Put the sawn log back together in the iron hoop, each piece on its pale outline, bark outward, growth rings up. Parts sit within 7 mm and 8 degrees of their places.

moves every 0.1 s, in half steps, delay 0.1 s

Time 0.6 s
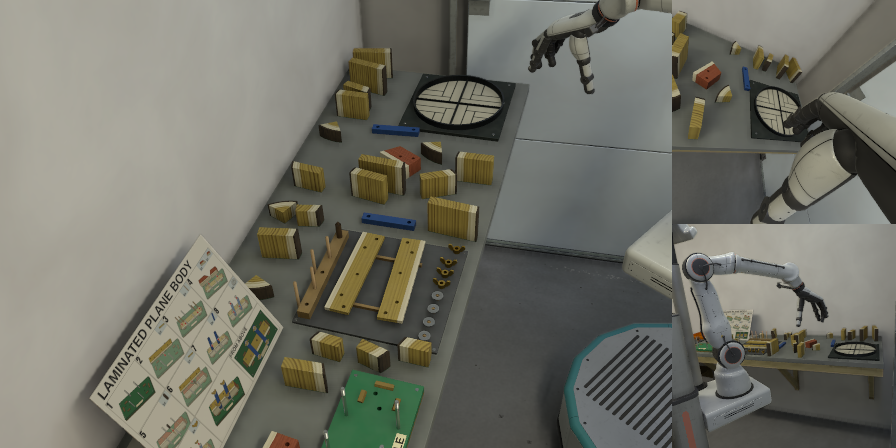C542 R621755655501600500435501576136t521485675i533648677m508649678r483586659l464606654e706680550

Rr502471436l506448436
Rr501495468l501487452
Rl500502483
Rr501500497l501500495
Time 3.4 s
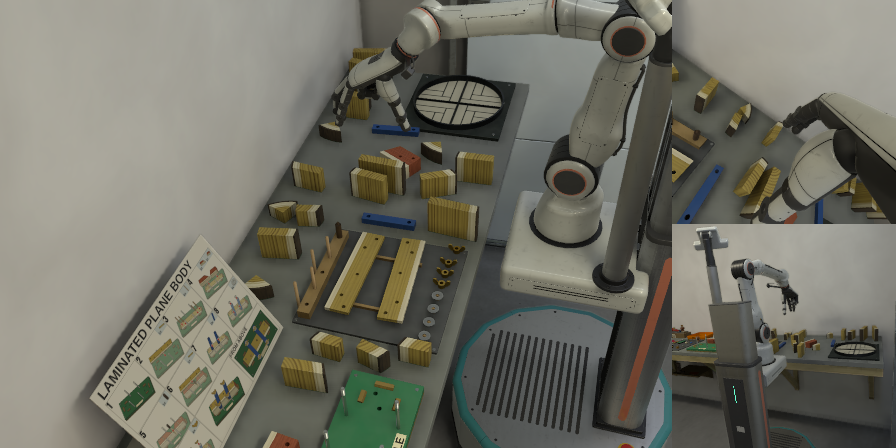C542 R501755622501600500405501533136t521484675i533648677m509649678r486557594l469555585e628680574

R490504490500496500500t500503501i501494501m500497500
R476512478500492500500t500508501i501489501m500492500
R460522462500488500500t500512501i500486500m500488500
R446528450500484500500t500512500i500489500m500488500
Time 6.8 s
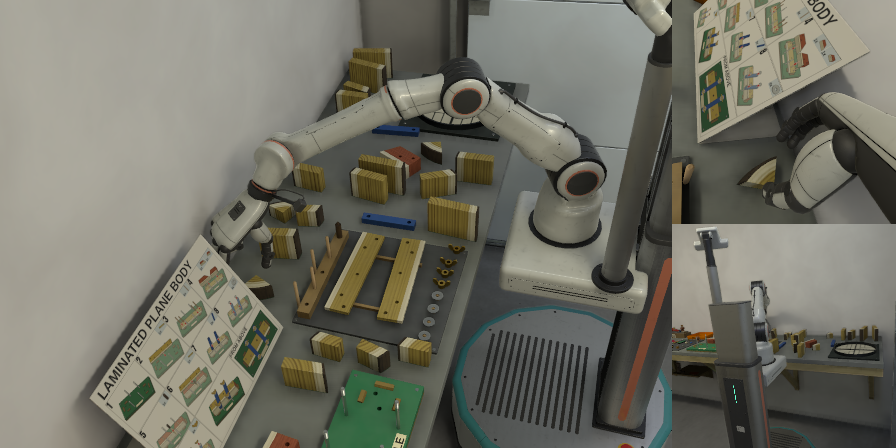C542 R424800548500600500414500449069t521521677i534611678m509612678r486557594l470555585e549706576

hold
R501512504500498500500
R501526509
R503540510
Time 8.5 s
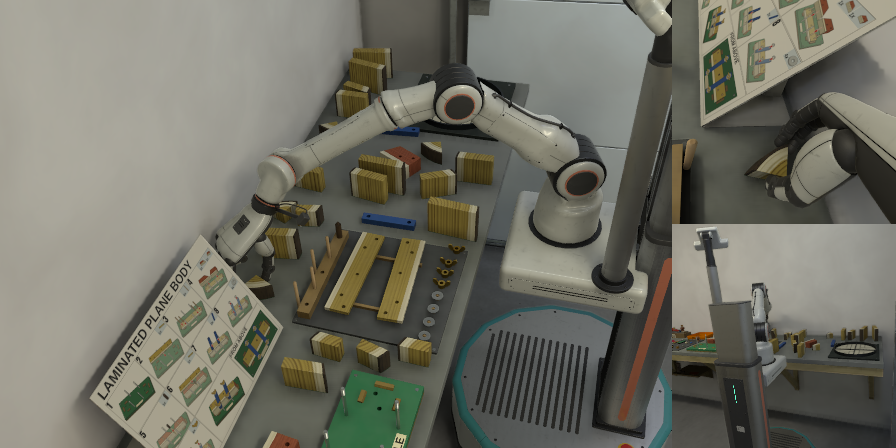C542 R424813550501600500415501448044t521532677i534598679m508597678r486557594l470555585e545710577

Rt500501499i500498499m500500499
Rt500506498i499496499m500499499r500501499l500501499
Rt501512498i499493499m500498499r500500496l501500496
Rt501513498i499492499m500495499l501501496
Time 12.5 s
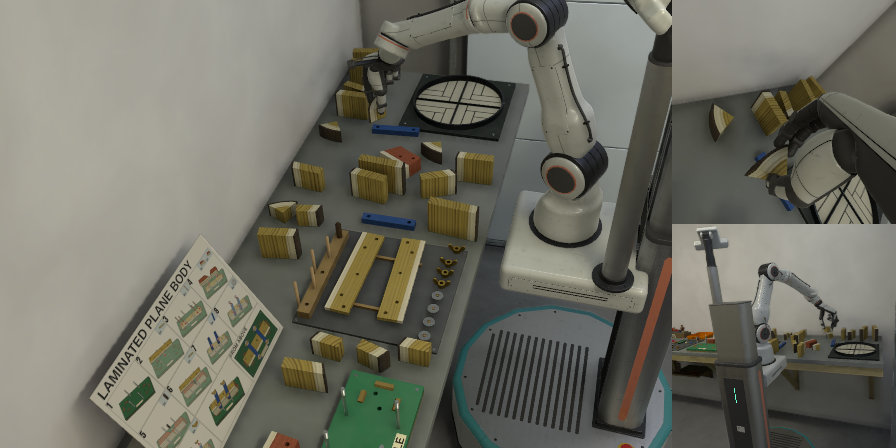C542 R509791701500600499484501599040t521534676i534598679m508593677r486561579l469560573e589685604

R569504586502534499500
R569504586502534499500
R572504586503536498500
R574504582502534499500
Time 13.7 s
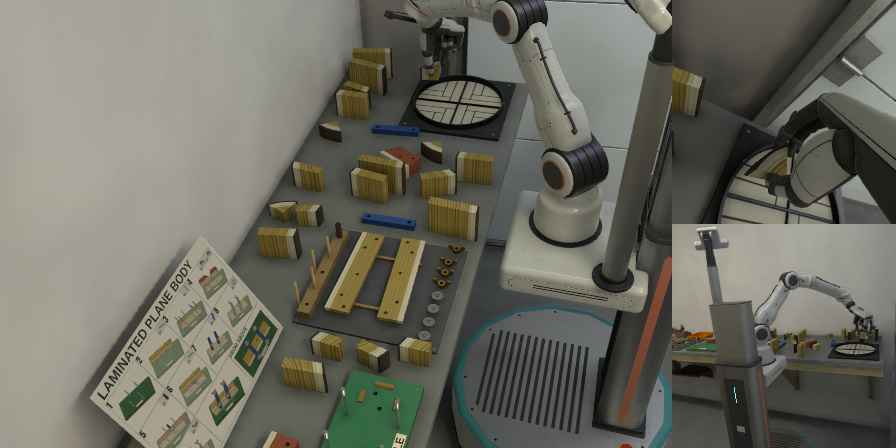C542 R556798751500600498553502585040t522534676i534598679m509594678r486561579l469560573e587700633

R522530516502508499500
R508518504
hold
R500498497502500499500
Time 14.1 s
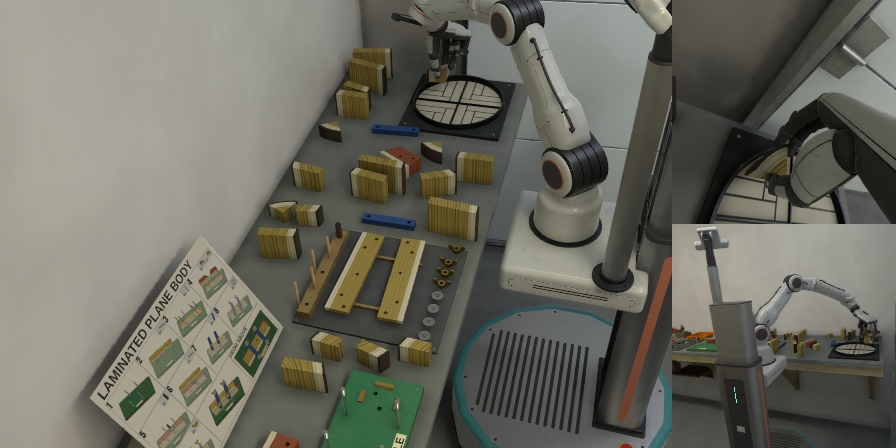C542 R558802753500600499556501583040t522534676i534598679m509594678r486561579l469560573e587703636

hold
hold
R501504494503502500500
R501514494506502501500
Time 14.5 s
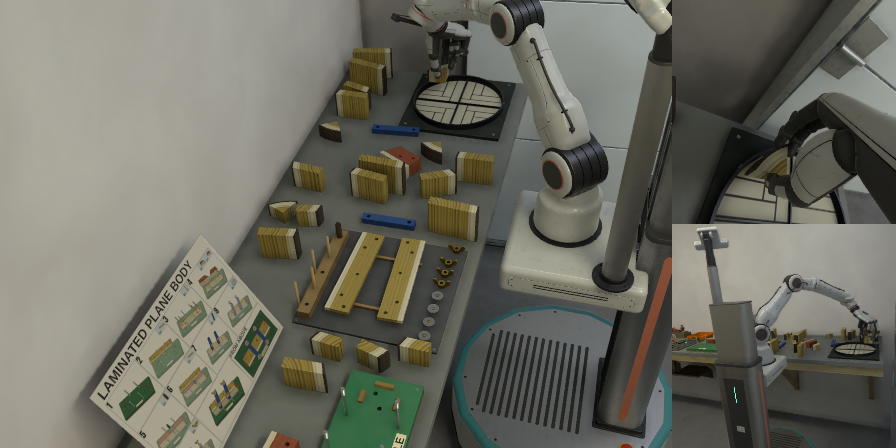C542 R559803753500600500557500582040t522534676i534598679m509594678r486561579l469560573e586703636

R500526497504502502500
R498530501
R496526505i498489497
R497514507
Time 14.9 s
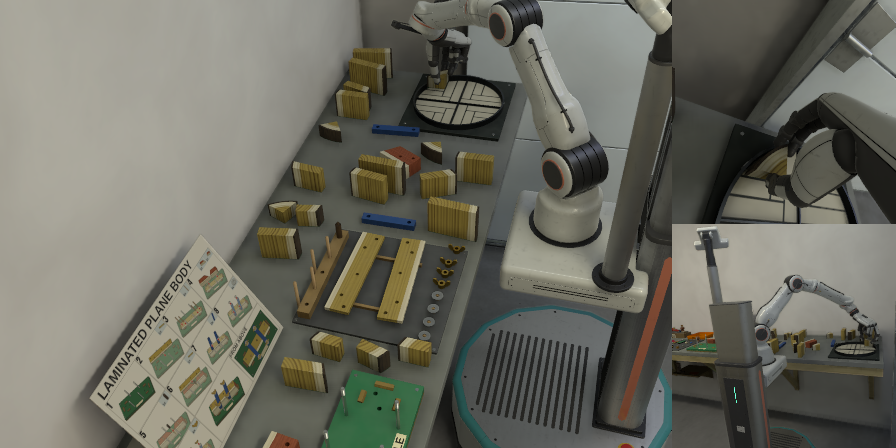C542 R558809754500600501558499582040t522534676i534598679m509594678r486561579l469560573e585705637

R500506503
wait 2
Rt501506499i499495499
Rt500499500i500499500m500499500
Ri500501500m500501500
Rt500499500i500502500m500502500
Rt500498500i500502500m500503500
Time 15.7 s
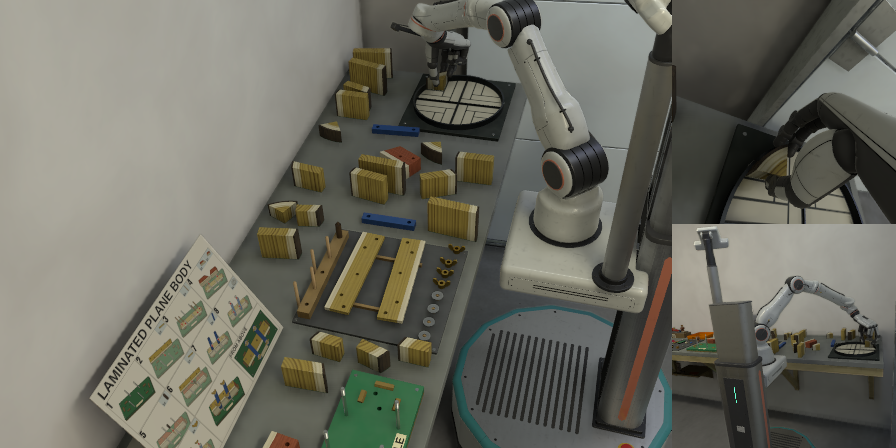C542 R558810755499600501558499582043t521532677i535599678m508594677r486561579l469560573e585705638

Rt500497500i500502500m500504500
Rt500492500i499508500m500513500r500498505l501497503
Rt500495500m501514500l500498504
Rt500498500i499504499m501509500r500497509l501497508
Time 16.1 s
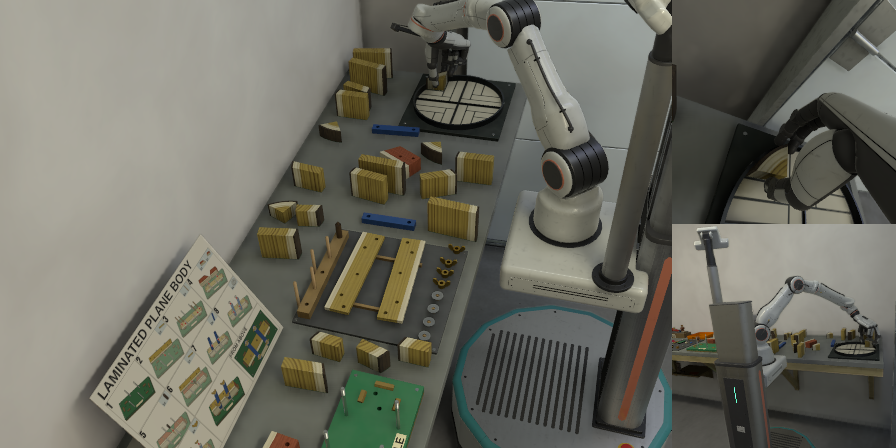C542 R558810755499600501558499582056t521527677i534605679m509603678r486560582l469558574e585705638

Rm500501500r500499506l501499505
Ri500499500r500500505
Rr500500503l501500502
R500496497r500500503l501499503
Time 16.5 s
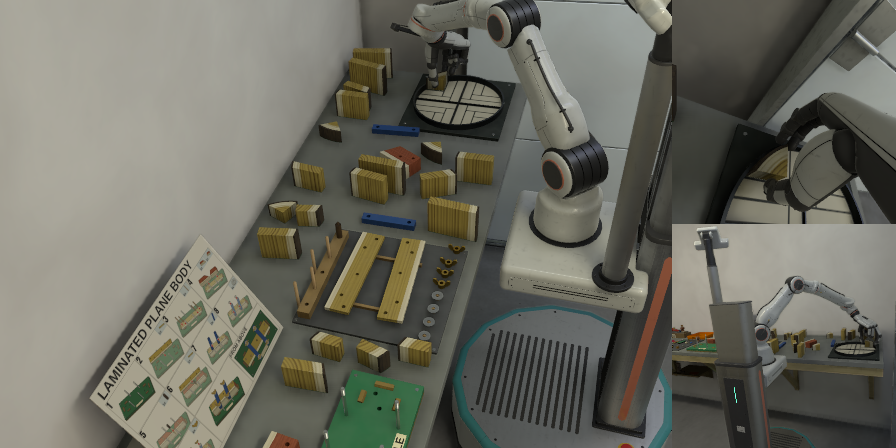C542 R558810755499600501558499582059t521526677i534607678m509608677r486558590l469556580e585705638

R500494497r500500503l500500502
Rr500499502l500500502
R502494499r500499502
R502488499
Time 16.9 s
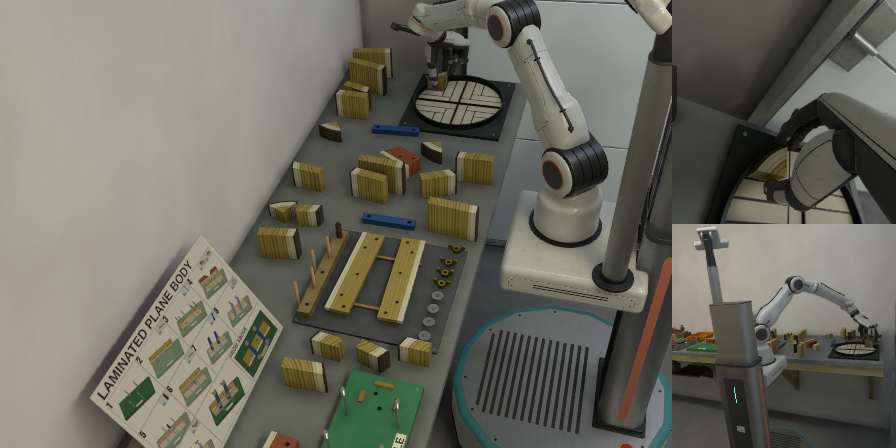C542 R558810755499600501558499582059t521526677i534606678m509607677r486558593l469556584e585705638

R500476497l501500501
R498458484
R495442459500502500500
R491442433500504500500
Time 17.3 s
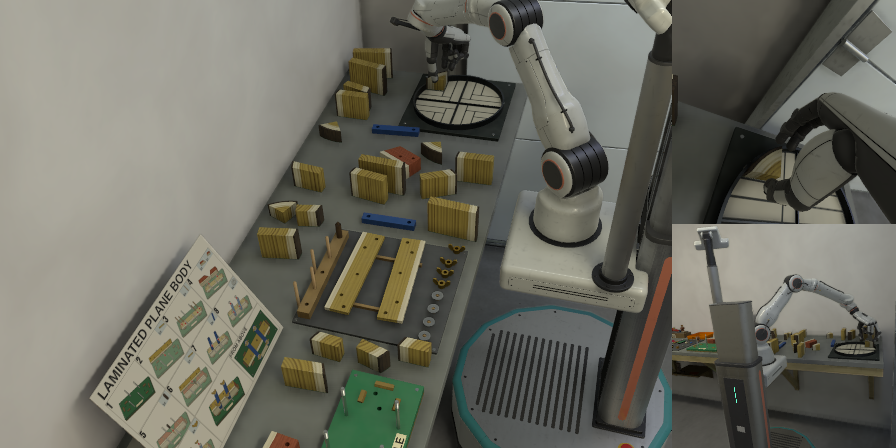C542 R557802751499600501558499581059t521526677i534606678m509607677r486557594l470556585e586701633

R484456410499506498500
R482472397499508498500
R481482392497508500500
R480490391497508500500
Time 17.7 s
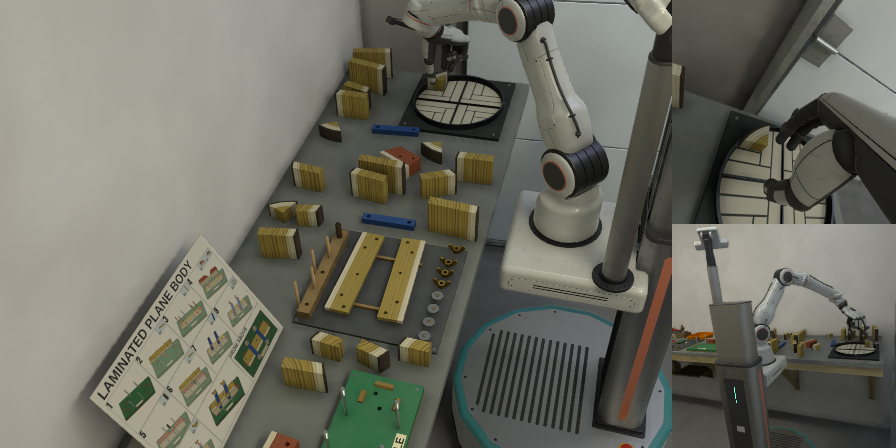C542 R554795734500600502562498579059t521526677i534606678m509607677r486557594l470556585e588693623

R480494391496508498500
R482496390496508498500
R483498391496508501500
R483500391496506501500
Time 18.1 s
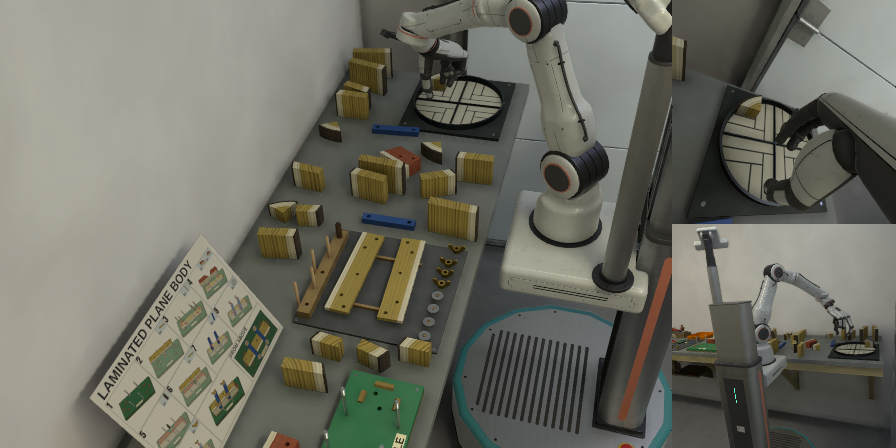C542 R550793708500600502567499574059t521526677i534606678m509607677r486557594l470556585e592685606

R481500392496506498500
R481502392496508498500
R481506392494508499500
R482516397494508499500
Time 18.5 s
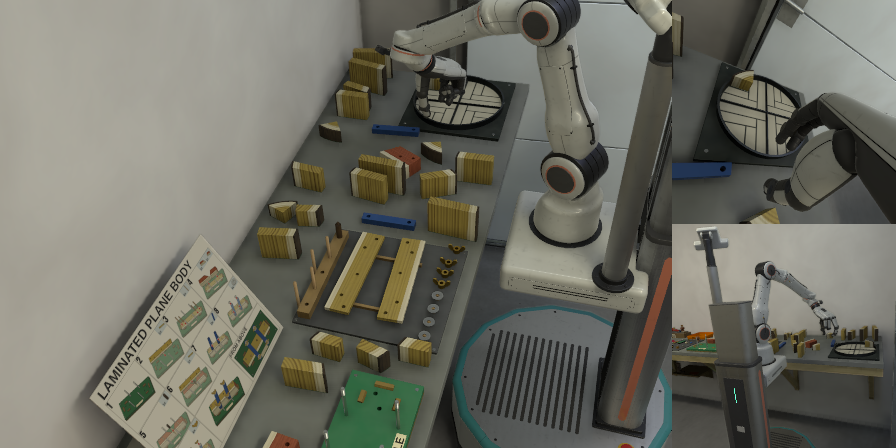C542 R546794685501600502571498571059t521526677i534606678m509607677r486557594l470556585e595682596

R485524407496506501500
R488530429496504501500
R494532457
R497526482
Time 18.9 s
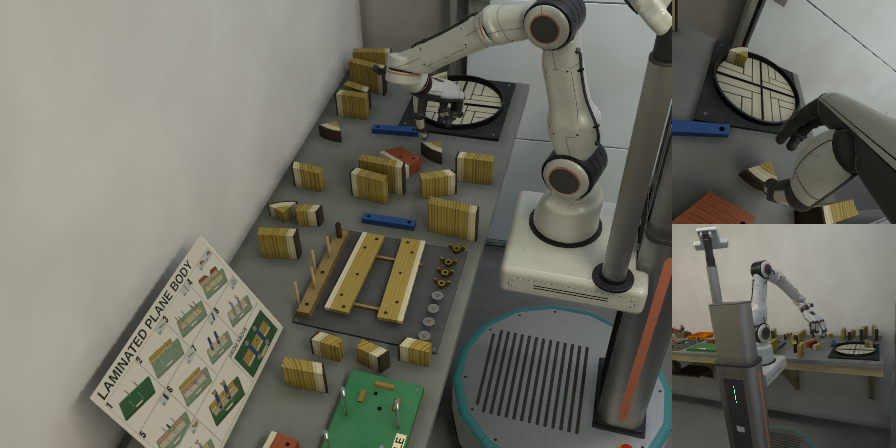C542 R544798670501600501573499568059t521526677i534606678m509607677r486557594l470556585e596681593

hold
R502502499
hold
hold
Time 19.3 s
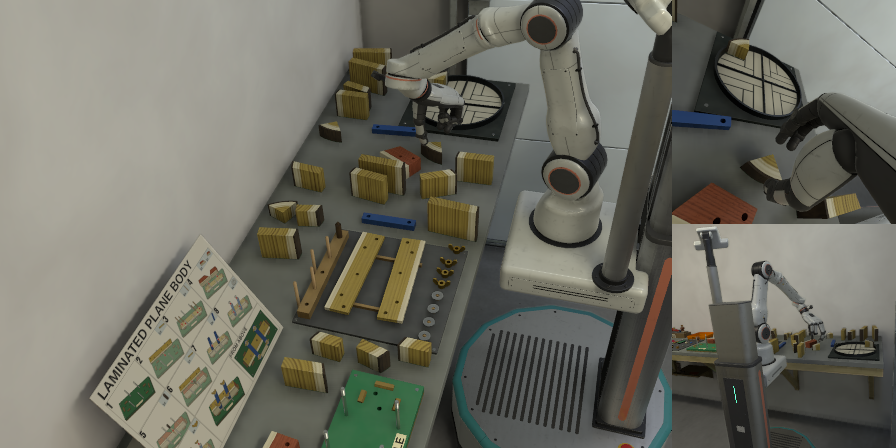C542 R543801669501600499573500568059t521526677i534606678m509607677r486557594l470556585e594681593

hold
hold
R499500498
R499502498
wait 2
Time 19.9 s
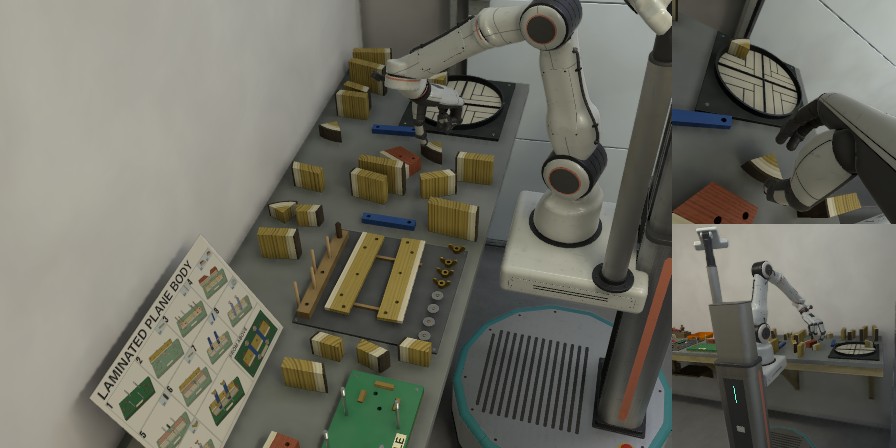C542 R543801669501600499573500568059t521526677i534606678m509607677r486557594l470556585e594681594

hold
R502510499t500505500i500496500m500496500
R502524499
R500536500m500496500
R501540502502502499500t500503500i500498500m500499500r500500499l500500499
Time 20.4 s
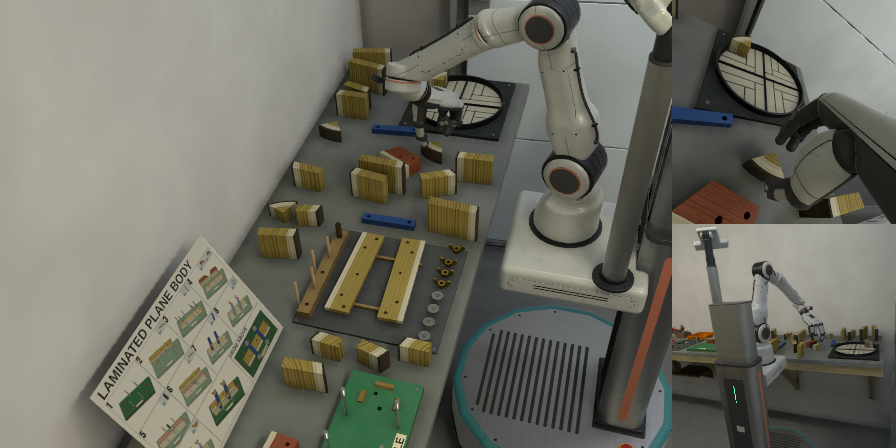C542 R543804668501600499573500568052t521530677i534603678m509604677r486557594l470556585e593682594

R501536502t500501500i500499500m500499500l500499500
R502526499t500499500l500500501
R502512499t500499500l500500501
hold
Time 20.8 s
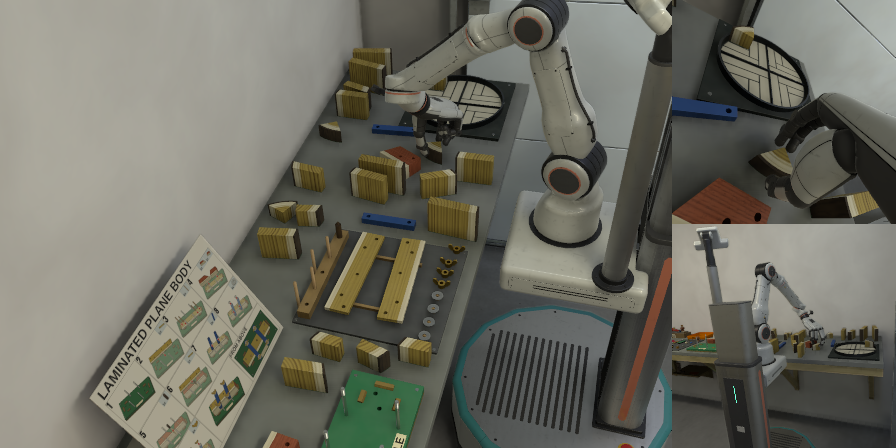C542 R543812669501600500574499568049t521531677i534602678m509602677r486557593l470555585e588683597

hold
R502500499t500503500i500497500m500498501
Rt500508500i500491500m500493501
Rt500512500i500488500m500488500
Rt500511500i500493500m500488500
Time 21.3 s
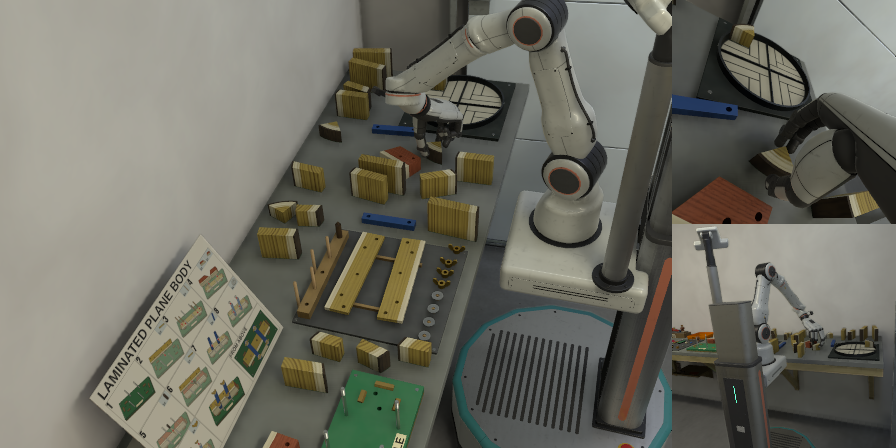C542 R543812669501600500574499568039t521536677i534596678m509598678r486557593l469555585e588683597

Rt500502499i500499499m500499499l501500499
Rt501506498i499498499m500500498r500501497l501501496
Rt501508497i499497498m500499497r500500496
Rr500500496l501501496
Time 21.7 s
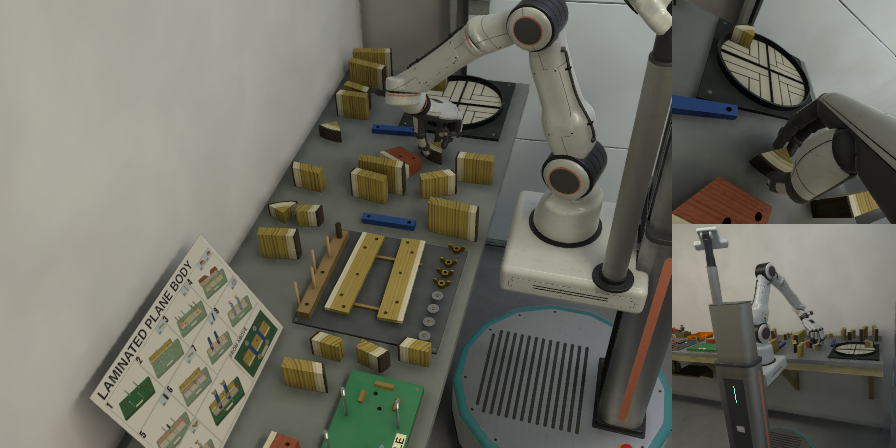C542 R543812669501600500574499568034t522539676i534594678m509595678r486558591l470556583e588683597

R500496500t500508498i499494499m500495499r500500496l501501496
R500482500r500500496
R501462502r500501496l500501497
R502438513500502500500r499501496l500501497
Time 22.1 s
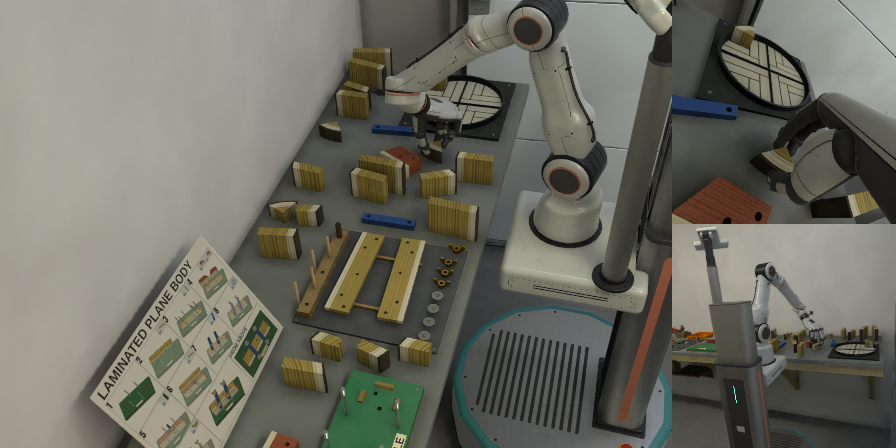C542 R543810669501600500574499568033t521539676i534593678m509594678r486557586l470557578e590683596

R503424528500504500500
R504432556500510500500t501510498r499501496l500501497
R504450584500516500500t501511497i499494498m500495498l500501497
R502478602500518500500i499493498
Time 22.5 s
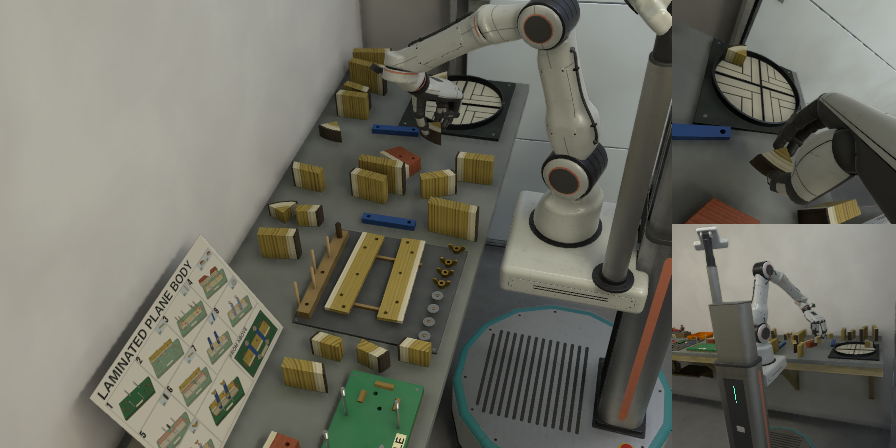C542 R543796678501600500577499564033t521539676i534593678m509594678r486559582l469559574e591683598

R503496606500520500500r500502498
R503510606500520500500t501512498
R503516606502518499500
R503520596503516500500
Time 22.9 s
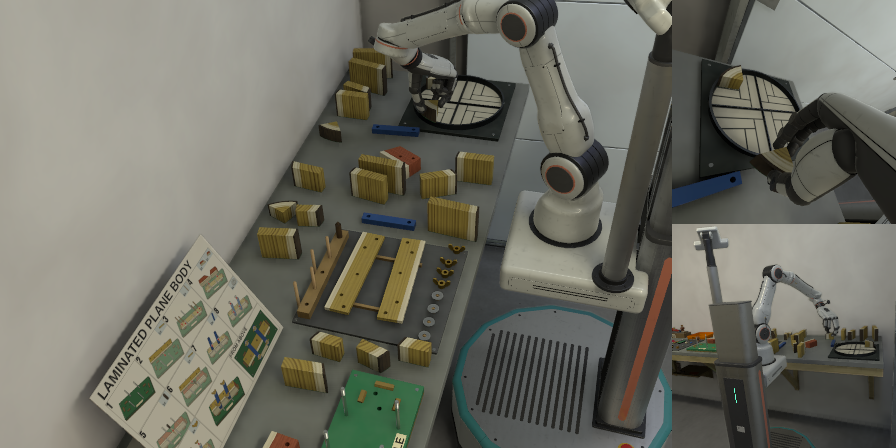C542 R543795700501600498586500552032t521539676i534593678m509594677r486560580l469559573e582691614

R503522582503514500500
R503522559504510499500
R503520535504506499500
R501510512
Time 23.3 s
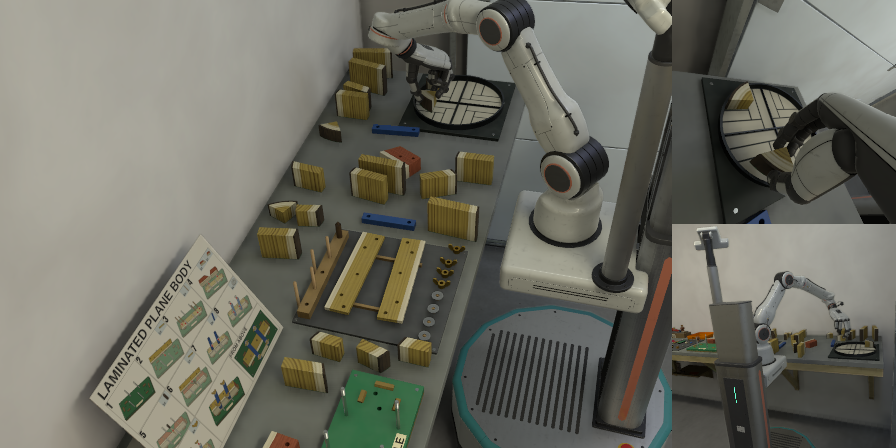C542 R543801717502600499590499543032t521539676i534593678m509594677r486560580l469559573e576699625

hold
R500498497501500502500
hold
hold
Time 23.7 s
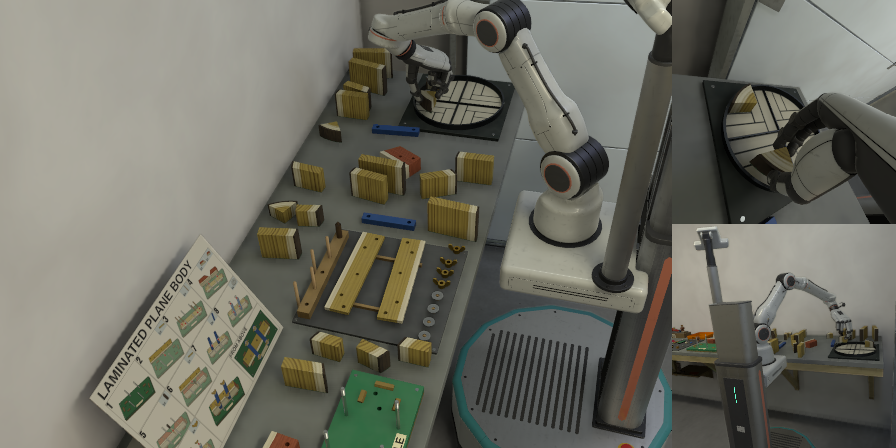C542 R543802717501600499590499543032t521539676i534593678m509594677r486560580l469559573e576699625

hold
hold
R502496496
hold
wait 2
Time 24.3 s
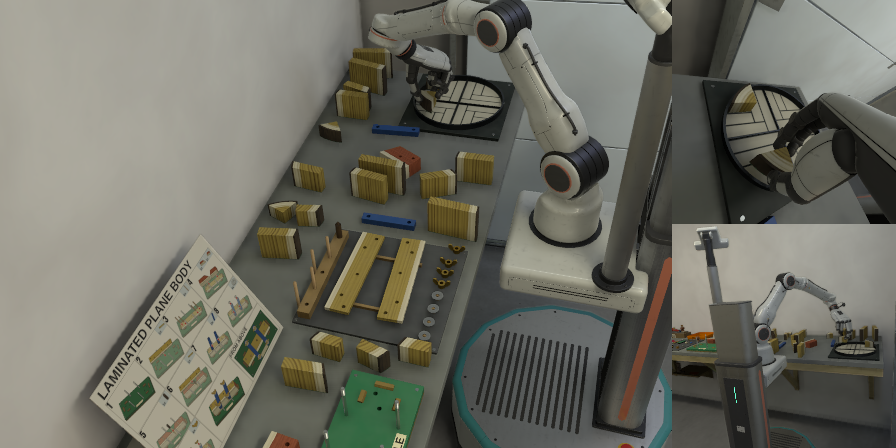C542 R543801717501600499590499543032t521539676i534593678m509594677r486560580l469559573e577699625

R502508499
R501520502501500502500
R500530500
R496528495
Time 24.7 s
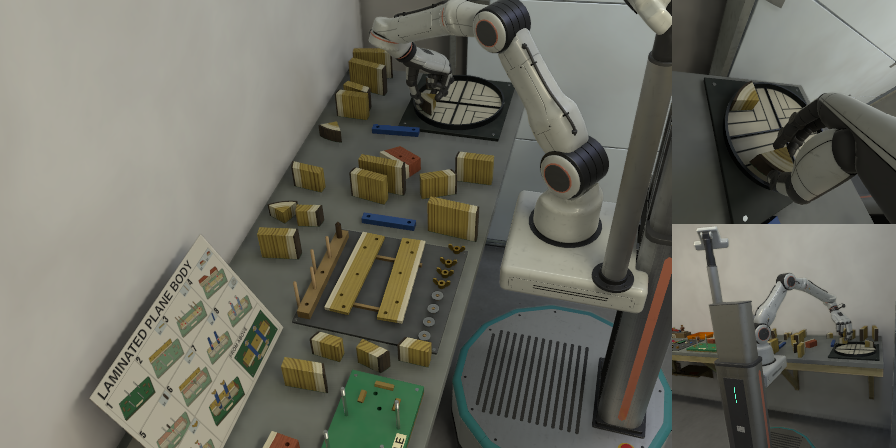C542 R543806718501600500590500543032t521539676i534593678m509594677r486560580l469559573e576700626

R493522493
R491514494
R495506496
hold
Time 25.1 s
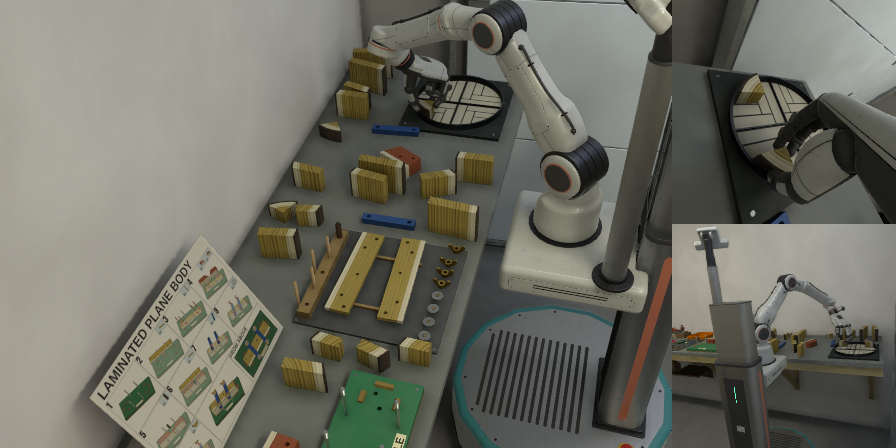C542 R542809717501600500590499543032t521540676i534593678m509594677r486560580l469559573e574702626

hold
Rt501506498i499496499m500497499
Rt499500500i500499500m500499500
Rt500499500i500501500m500501500
Rt500498500i500502500m500502500
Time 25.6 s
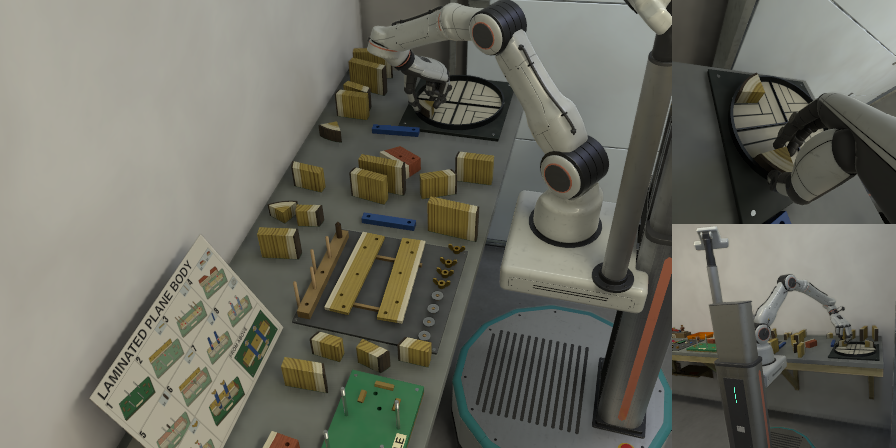C542 R542810717501600500590500543035t521539676i534594678m508595678r486560580l469559573e574702626

Rt500498500i500502500m500502500
Rt500497500i500502500m500503500
Rt500493500i499507500m500507500r500500504l500499502
Ri499507500m500507500r500498505l501497508
Rt501496500i500504500m500503500r500496506l500499506
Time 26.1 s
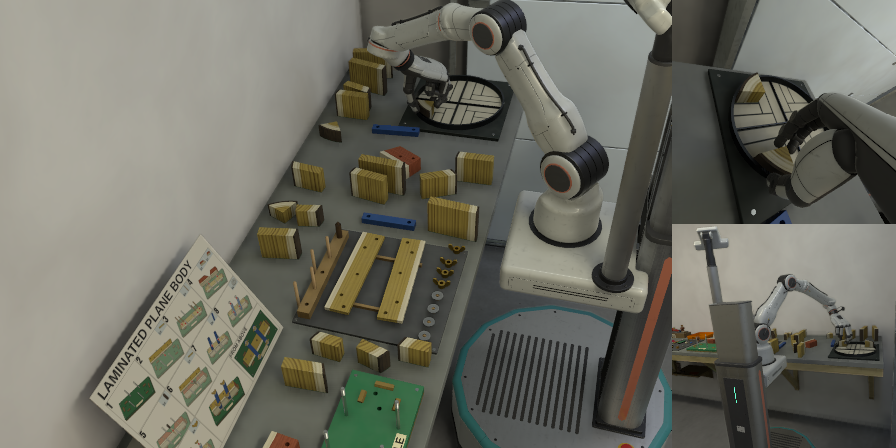C542 R541810717500600500590500543046t521533676i534600678m508602678r486560582l469558574e574702626

Rm500499500r500498507l500499503
Rl501500502
R502496499r500501505l501500502
Rr500500503l501500502
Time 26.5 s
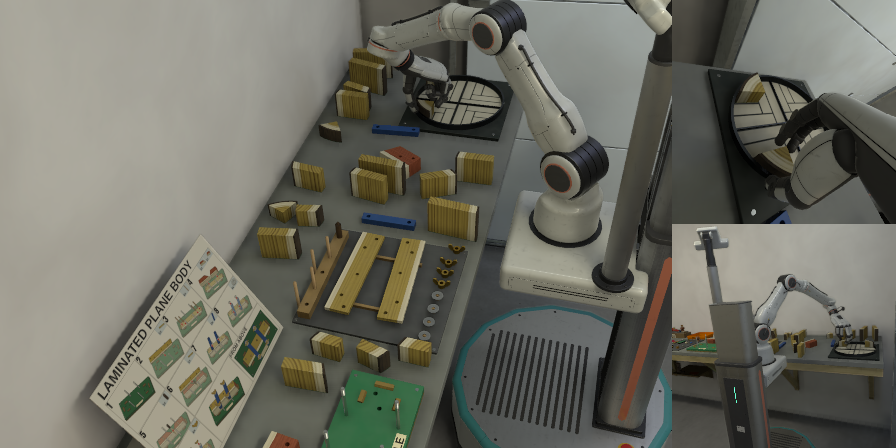C542 R541809717500600500590500543050t521531676i534603678m508602678r486557590l469557581e574702626

R502496499r500500503l500500502
R503488498l500500502
R503474498l500500502
R489458495501498502500r500500501l501499501
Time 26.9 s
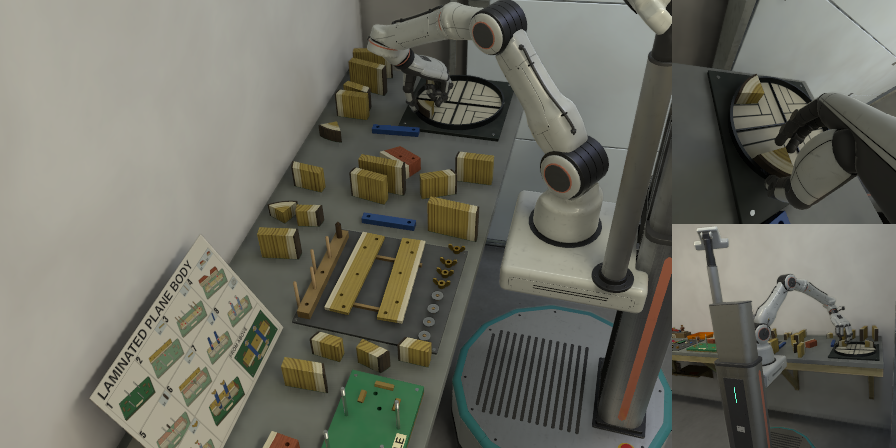C542 R542807717500600500590500543050t521531676i534603678m508602678r486557593l469557583e575701626

R469446491504494502500l501499501
R442446485508486504500l501499501
R420456479512480506500
R406470477512478506500
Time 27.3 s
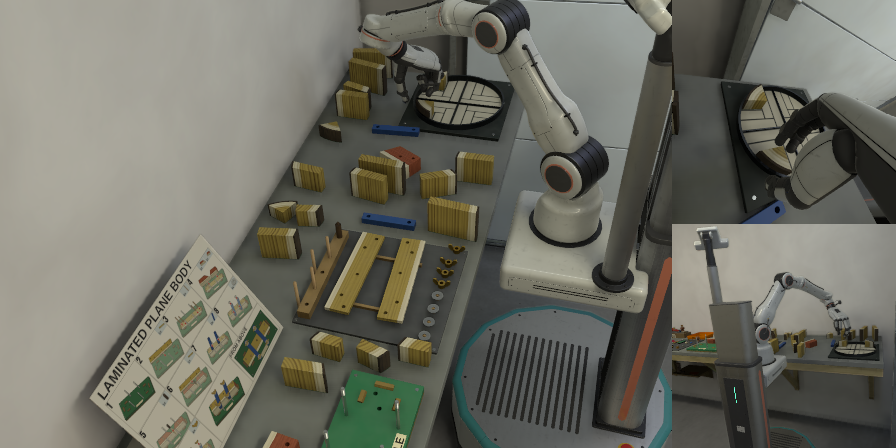C542 R532797715498600504587500549050t521531676i534603678m508602678r486557594l470556584e575698622

R404482476513478508500
R402490477513478511500
R401494476513476511500
R401498476511476512500
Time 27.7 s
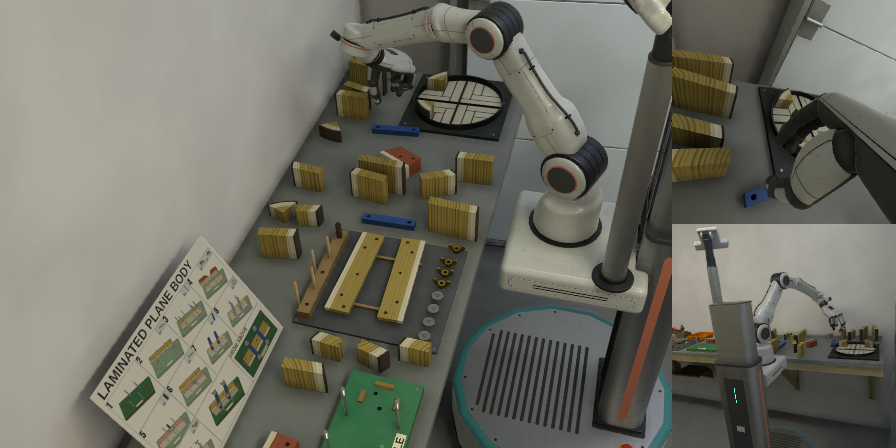C542 R508794710490599513576499565050t521531676i534603678m508602678r486557594l470555584e569698615

R402500477511476512500
R403504479511476512500
R402508477511476515500
R409514480509478516500
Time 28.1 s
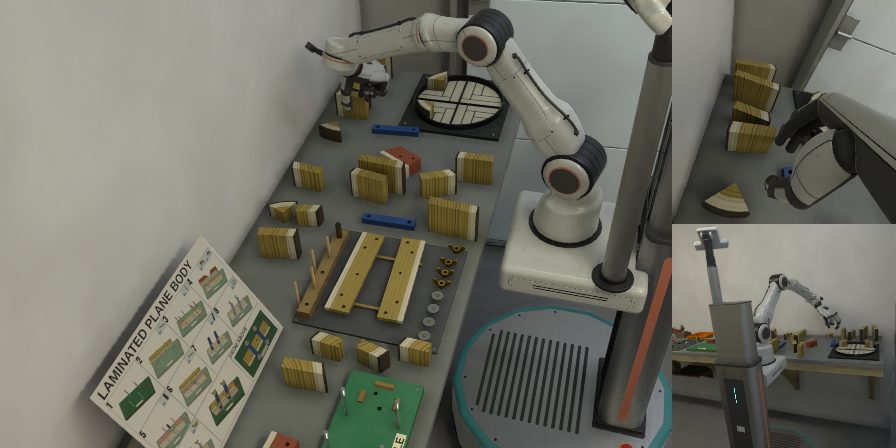C542 R486795705480596518564499577050t521531676i534603678m508602678r486557594l470555584e564700612

R421524483507480513500
R442532488506486508500
R467530492505492506500
R488522497502496506500
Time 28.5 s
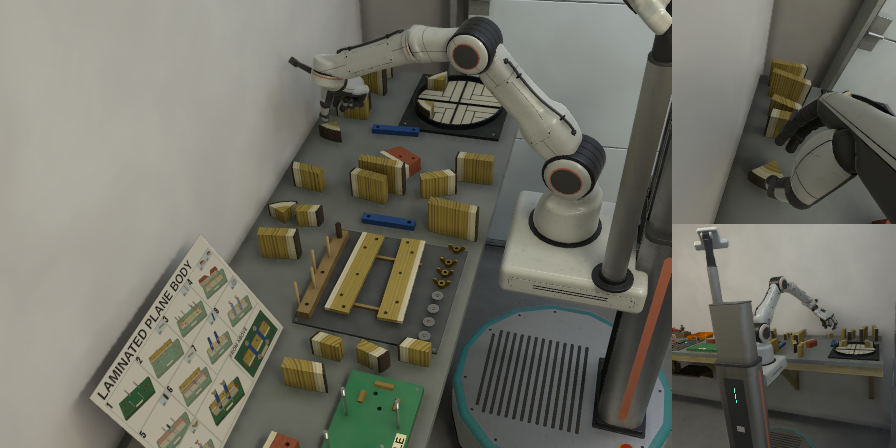C542 R472801702472594519555499584050t521531676i534603678m508602678r486557594l470555584e559704611

hold
hold
hold
hold
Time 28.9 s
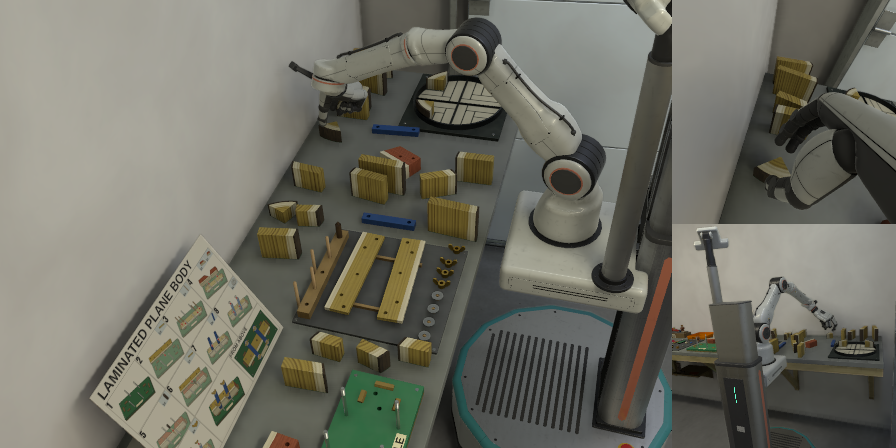C542 R471802702470594519554500584050t521531676i534603678m508602678r486557594l470555584e559704612

hold
hold
R503500500
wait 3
R502510499
R503522498
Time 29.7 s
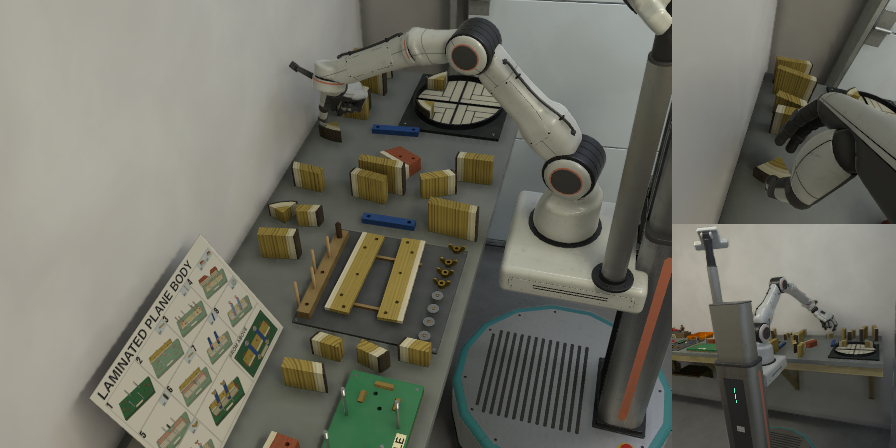C542 R471803702470594519554500584050t521531676i534603678m508602678r486557594l470555584e559704612

R503534498
R502538499
R503534500
R503524500
